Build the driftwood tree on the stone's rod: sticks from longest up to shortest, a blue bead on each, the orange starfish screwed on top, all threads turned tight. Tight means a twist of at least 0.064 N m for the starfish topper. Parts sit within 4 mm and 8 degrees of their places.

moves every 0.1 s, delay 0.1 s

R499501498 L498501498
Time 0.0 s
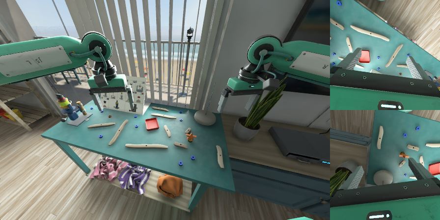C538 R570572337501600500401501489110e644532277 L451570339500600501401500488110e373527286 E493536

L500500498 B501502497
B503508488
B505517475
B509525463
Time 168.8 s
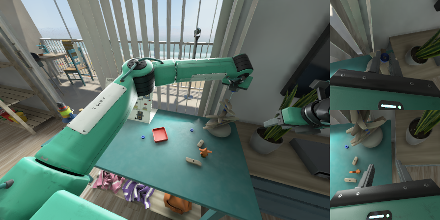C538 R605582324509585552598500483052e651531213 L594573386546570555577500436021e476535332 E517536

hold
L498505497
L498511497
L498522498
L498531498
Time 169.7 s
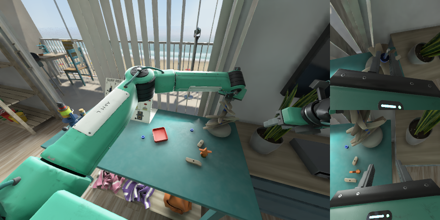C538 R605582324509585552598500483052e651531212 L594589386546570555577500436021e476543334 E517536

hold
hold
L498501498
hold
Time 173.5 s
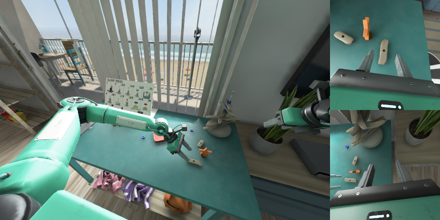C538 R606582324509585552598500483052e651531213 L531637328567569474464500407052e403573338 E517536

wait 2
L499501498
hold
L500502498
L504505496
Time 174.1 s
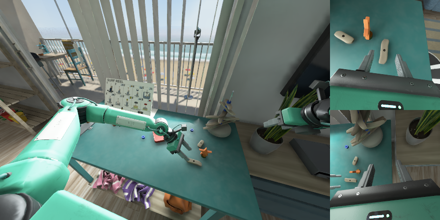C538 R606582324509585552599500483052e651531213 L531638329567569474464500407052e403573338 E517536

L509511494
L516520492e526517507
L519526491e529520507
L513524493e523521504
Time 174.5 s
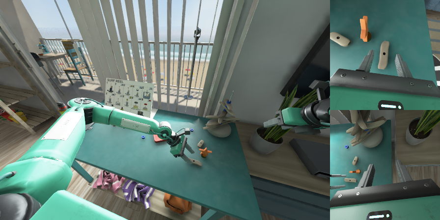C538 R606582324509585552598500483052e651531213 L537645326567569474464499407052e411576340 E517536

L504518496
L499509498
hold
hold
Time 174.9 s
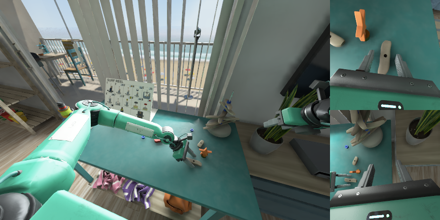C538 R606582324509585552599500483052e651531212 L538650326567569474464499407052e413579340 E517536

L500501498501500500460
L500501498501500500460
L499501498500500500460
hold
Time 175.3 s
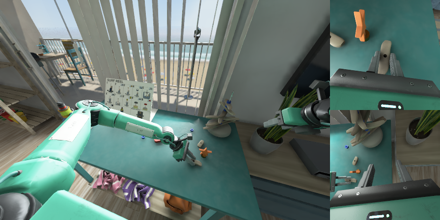C538 R606582324509585552598500483052e651531213 L538650326567569474464500407024e413579340 E517536

hold
hold
L499495498
L499487498
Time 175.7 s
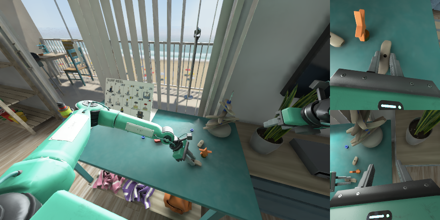C538 R606582324509585552598500483052e651531212 L538649326567569474464499407023e412579340 E517536

L500475498501499500500
L500464499501498501500
L502457501501496501500e503479503
L505453505500494500500
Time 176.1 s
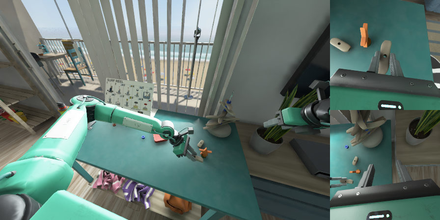C538 R606582324509585552599500483052e651531212 L538637326568570476466500406023e411573340 E517536

L512454512500494500500
L519458520500494500500
L524463524500493500500
L525465526501493500500
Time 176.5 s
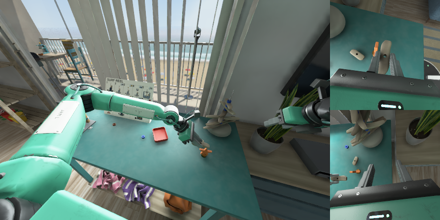C538 R606581324509585552599500483052e651531212 L546615335570569482476499403023e415558341 E517536

L525466527501493500500e530492506
R498500498 L526466527501493500500e530492505
R493502500500499500500 L527467528501493500500e534496505
R486505502500497500500 L527469529500493500500e535499504
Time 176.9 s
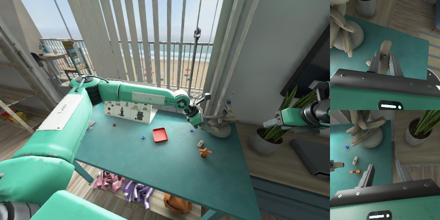C538 R605583324509585552599500483052e651531213 L558601347571570490486500401023e425550343 E517536

R475509506501495500500 L527467530500493499500
R464514509502493499500 L526468529501493499500
R456516511502491499500 L526469529501494500500
R451518512502490500500e485491552 L527468529501494500500
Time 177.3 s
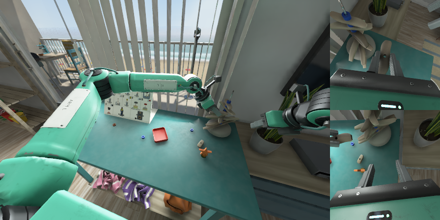C538 R594587328505584554600499491052e649529220 L568588359572570496494500400023e434545342 E517536

R451519512503489501500e482494553 L526469529501493500500
R450520512503489501500e481498554 L526468528501493499500
R449520512503489500500e479502556 L524470526501494499500
R449520513503489500500e477506555 L520475522501495500500
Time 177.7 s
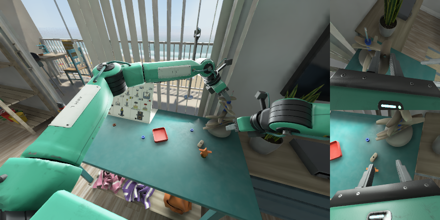C538 R573596334496582557600500507052e644525237 L580575372572570502503500400023e448540341 E517536

R449520513502489501500e475509554 L514481516500496500500
R449519512502489501500e475512551 L508489508500497500500
R449519512503489501500e472515550 L502494503
R449520512503490501500e472518548
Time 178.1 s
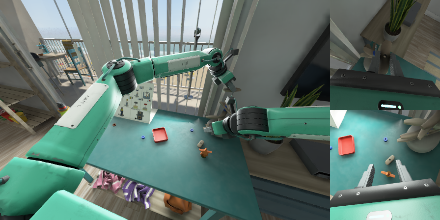C538 R552604340486580559597500523052e634526256 L586568378571570505508499400023e458537338 E517536

R449520512503490501500e471521546 L498499499
R450521512503489501500e469523543
R450521512502489501500e470524539
R451520512502489501500e469524536
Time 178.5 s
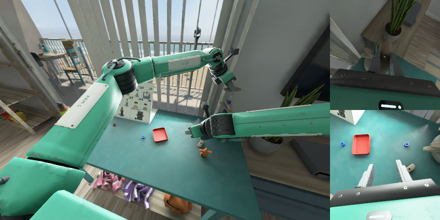C538 R528614347474577558592500540052e620533277 L586568378571570506508500400023e458537338 E517536

R450520512503489501500e465525535
R452520511503490501500e466525531
R451521511502490501500e465526529
R452520511502489501500e464525526
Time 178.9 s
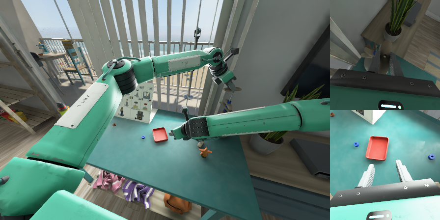C538 R509621352465575556585500552052e609539287 L586568378571570506508500400023e459537338 E517536

R452520511502489502500e464523523
R451521511502490502500e460523522
R452521511502490501500e460522519
R453521510502489501500e457521517
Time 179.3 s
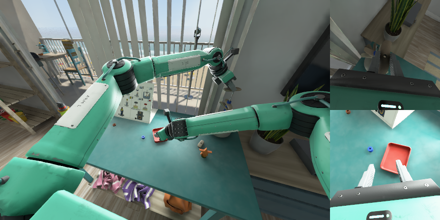C538 R485631358454572551574500567052e590550299 L587568378571570506508500400023e459537338 E517536

R457519508502490502500e460515513
R462517506502492502500
R473513504501494501500
R485510501501496500500
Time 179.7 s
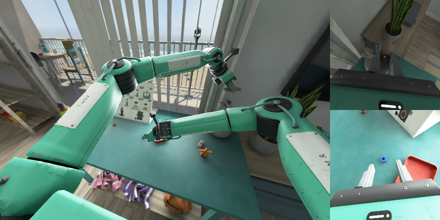C538 R470637362446570547566501575052e579555303 L587568378571570506508500400023e459537338 E517536

R494505498
hold
hold
hold
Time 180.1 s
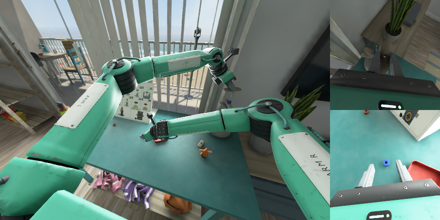C538 R467638363445569546564500577052e575557304 L587568378571570506508500400023e459537338 E517536

L509500506
L517501513
L518504511
L513504508
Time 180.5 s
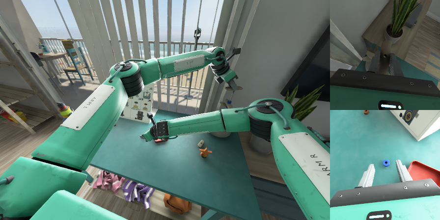C538 R467638363445569546564500577052e575557304 L592569383571570505508499400023e467540336 E517536

R500503495 L507504504
L502504500
hold
L500501495501500500500
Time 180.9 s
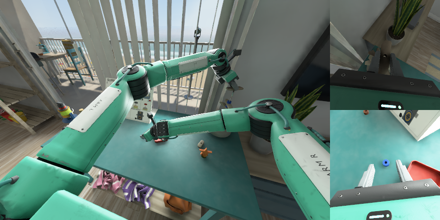C538 R467638363445569546564500577052e575557304 L594570385571570506509499400023e470541336 E517536

hold
hold
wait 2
L501499493
L501499492
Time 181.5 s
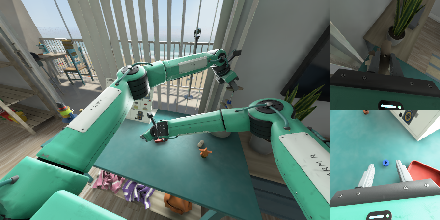C538 R468638363445569546564500577052e575557304 L594570385571570506509500400023e470541336 E517536

hold
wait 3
L500501495
L500502495
L500503495
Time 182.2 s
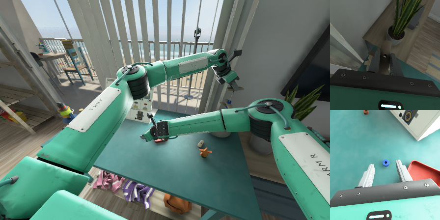C538 R467638363445569546564500577052e575557304 L594571385571570506509500400023e470541336 E517536

L500503495
L500503495
L500504495
L499504495
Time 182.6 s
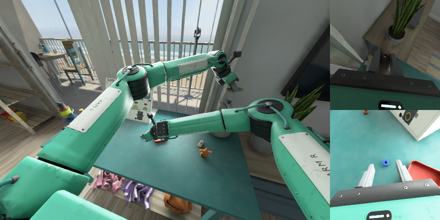C538 R467638363445569546564500577052e575557304 L594572385571570506509500400023e470542336 E517536

hold
hold
hold
R496509498 L500503495
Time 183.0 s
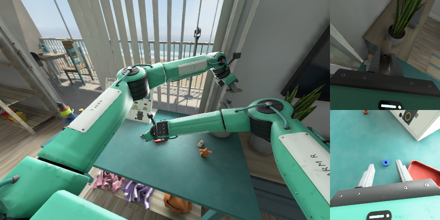C538 R468638363445569546564500577052e575557304 L594573385571570506509500400023e469543336 E517536

R492515501499499499500 L500509496
R488523504 L500519496
R486528507 L500526496
R490528502e481528502 L500527496e520525497
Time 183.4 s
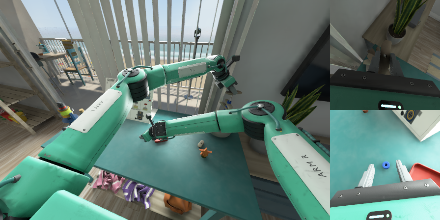C538 R464643366445570546564500577052e570560305 L594577385572570506509500400023e469545337 E517536

R497520497500500500460e491524500 L500524496e521528497
R502512494499500500460e494512500 L501515496
R501505493499500499460e493501500 L500511496
R500503493500500499474e493499500
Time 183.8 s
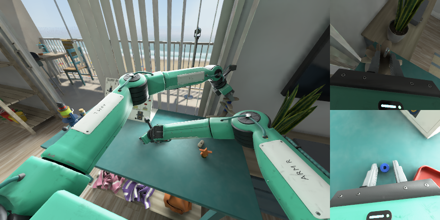C538 R462651368445570545564501577027e567570305 L595588384572570506509500400023e468549338 E517536

Re491500501
L500500496
hold
hold
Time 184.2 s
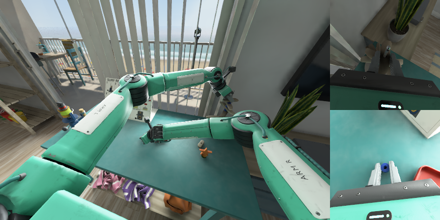C538 R462651368445570546564500577020e567569305 L595588385572569506509500400023e469550338 E517536

hold
hold
hold
R503504493
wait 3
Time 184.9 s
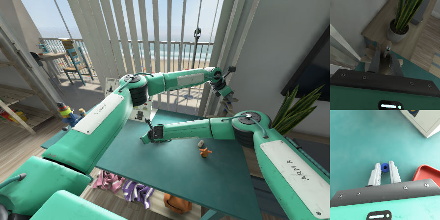C538 R462651368445570546564500577020e568570305 L595588385572570506509500400023e468550338 E517536

L499499497
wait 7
R501503494 L499499497501500500529
R501497494
R501489493 L499499496
R506476490499502500500 L495495497
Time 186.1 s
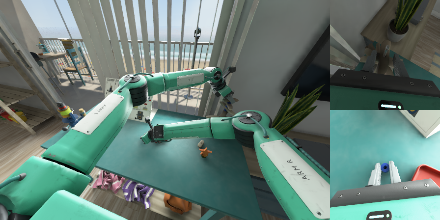C538 R462650368445570546564500577020e568569305 L595589384572569506509500400051e468550338 E517536

R513466486500504500500e515478498 L490490497
R523463480500506500500e524476496 L480483498
R531464476500507500500e532478493 L470479498500500500500
R538468480499508499500e536480490 L460481503
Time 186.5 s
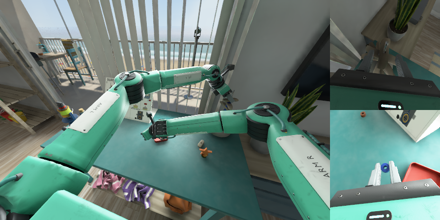C538 R468635364447569549569500573020e576559304 L590585384572569506509500400052e463547339 E517536

R543471486499508499500e535480488 L453487508
R546473494499508500500e537479485 L450491511
R549474499500509500500e534481484 L449493511
R550475501500509499500e533482482 L449494511
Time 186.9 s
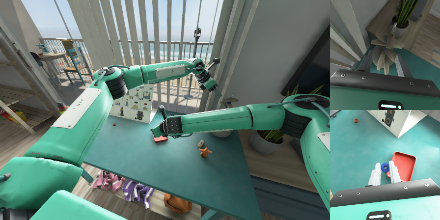C538 R486621359454569555577500564020e594550298 L571579387572569507509500400052e444544342 E517536

R551475503500508499500e533483480 L449493511
R550476505499508500500e529484480 L449493511
R550476507499509500500e526485480 L450493511
R550477508500508499500e524488480 L454495509
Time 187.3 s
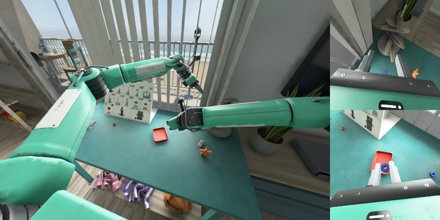C538 R508610361461569561584500554020e609540288 L549576393572569507509500400052e425545341 E517536

R550478508500508499500e522490480 L461496508
R551477509500508500500e520491480 L471496506
R550477509500508500500e517493482 L483497503
R551477509500509500500e515495484 L492499500
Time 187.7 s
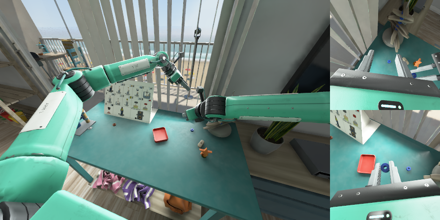C538 R530599365469569565590500543020e621532276 L532574397572569506509500400052e413547339 E517536

R551478508499509499500
R550478508499508499500
R550476509500508500500
R550477509500508500500e508502491
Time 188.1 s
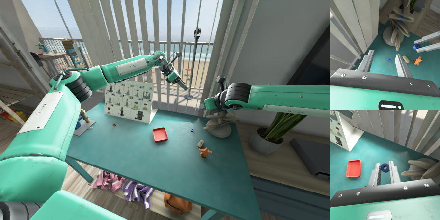C538 R555588370478570568595500530020e632528262 L529574398572569506509500400052e411547338 E517536

R550477509500508500500e505502494
R549477509500508499500
R549477509500509499500
R547478508500508500500
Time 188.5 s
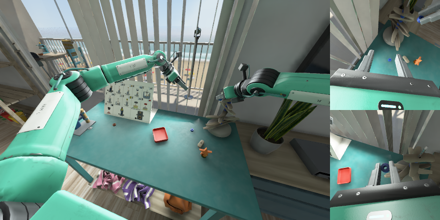C538 R574579374486570570598500520020e635526255 L529574398572569506509500400052e411547339 E517536

R540482506500507500500
R530486505500505499500
R517491502500503499500e493504515
R508495500
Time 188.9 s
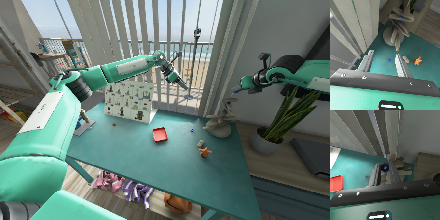C538 R592570378493570571600500510020e638525250 L529574398572569506509500400052e411547339 E517536

hold
hold
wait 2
L499500499
R498501498 L498499500
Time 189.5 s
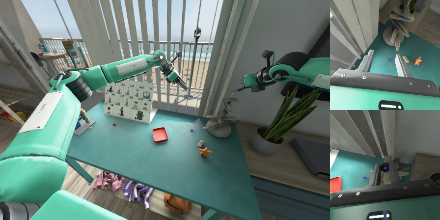C538 R594569378494570571600500509020e638525249 L529574398572569506509500400052e411547339 E517536

R497501498 L498499500
hold
L499500499
hold
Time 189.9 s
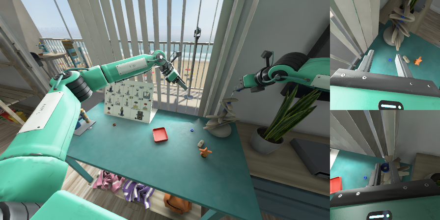C538 R593569378494570571600500509020e638525250 L529574398572569506509500400052e411547339 E517536

hold
R499500503
R499501512
R499503515
R499504513
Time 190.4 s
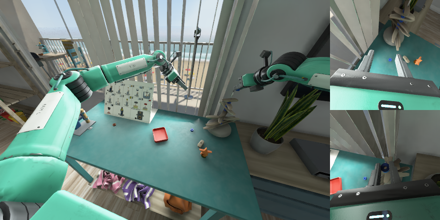C538 R593569381494570571600500509020e637525252 L529574398572569506509500400052e411547339 E517536

R499505507
R499505502
R500503499
hold
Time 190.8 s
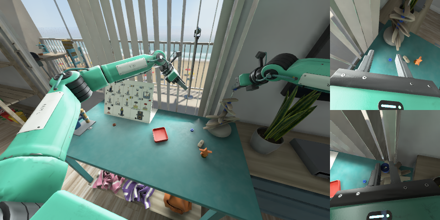C538 R593571385494570571600500509020e635526255 L529574398572569506509500400052e411547338 E517536

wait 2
R499501498
R498501498
R498502498
R499503498
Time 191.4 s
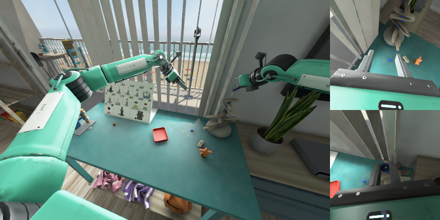C538 R593572385494570571600500509020e635527256 L529574398572569506509500400052e411547338 E517536

R499504498
R500504498
R500504498
R499504498
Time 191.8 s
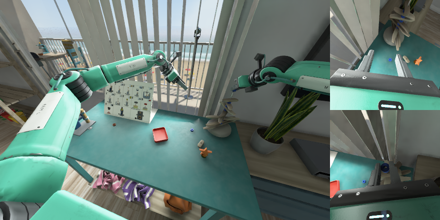C538 R593573385494570571600500509020e635527256 L529574398572569506509500400052e411547338 E517536

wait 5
R500500498
hold
hold
hold
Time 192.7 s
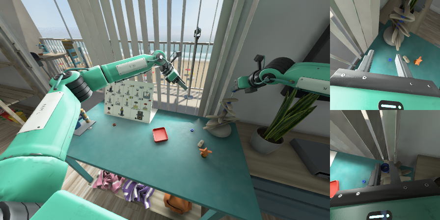C538 R593574385494570571600500509020e636528256 L529574398572569506509500400052e411547338 E517536

R499505498
R499513498
R500522498
R500526498e493517521
R499522498
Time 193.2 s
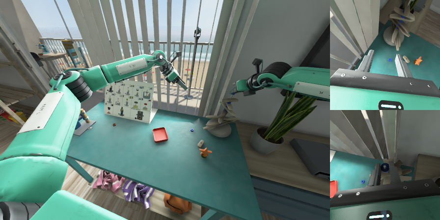C538 R594581385494570571600500509020e636530257 L529574398572569506509500400052e411547339 E517536

R499514498
R499507497
hold
R499501498
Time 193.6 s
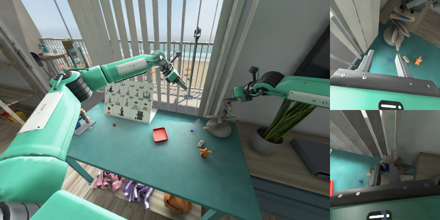C538 R594586385494570571600500509020e636532257 L529574398572569506509500400052e411547338 E517536

hold
hold
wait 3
R499502498
hold
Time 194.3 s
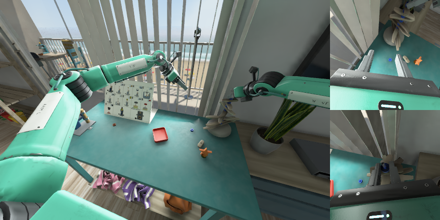C538 R594586385494570571600500509020e636532257 L529574398572569506509500400052e411547339 E517536

hold
hold
R500502498500500500532
hold
R499501498
